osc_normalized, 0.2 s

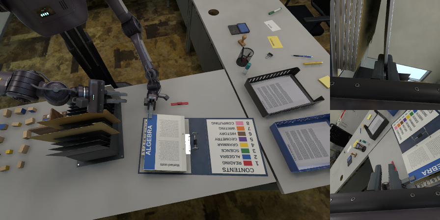R 618 69 1116, 25 82 -51, 57 -55 -61, 13. L 608 145 824, 82 -57 1, 8 14 99, 4. Base. Camera 982 62 1616, -41 20 -89, 52 85 -5

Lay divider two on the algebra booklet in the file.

[-0.028, -0.201, 0.013, -0.151, -0.045, 0.183, 0.76, 0.000, -0.002, -0.027, 0.000, 0.000, 0.000, 1.00, 0.000, 0.000, 0.000]
